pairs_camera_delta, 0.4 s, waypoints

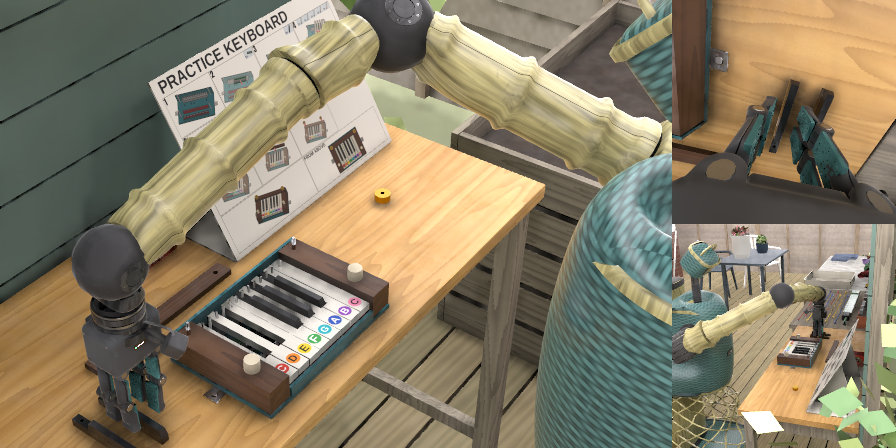R -255 226 1362, 0 79 61, -61 49 -63, 30. Camera 1049, 0 -79 -61

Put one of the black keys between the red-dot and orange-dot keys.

position x=+0 y=+8 z=+6 rotation rx=+0.0 ry=+0.0 rz=+0.1
